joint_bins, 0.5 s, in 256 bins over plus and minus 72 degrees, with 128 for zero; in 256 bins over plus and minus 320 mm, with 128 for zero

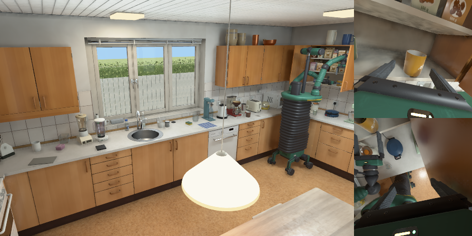R joints 24 5 4 62 0 113 -20, 375 -315 738, 0 0 -100, 0 -100 0, 110. L joints 7 51 70 108 36 -74 115, 618 -139 569, 97 -18 -14, -18 -98 0, 110. Torso joints 900. Base. Camera -3291 -2323 1161, 41 86 -30, 90 -44 -1

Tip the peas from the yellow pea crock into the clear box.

128 128 128 128 128 128 128 255 120 138 121 101 124 143 119 255 128 128 128 128
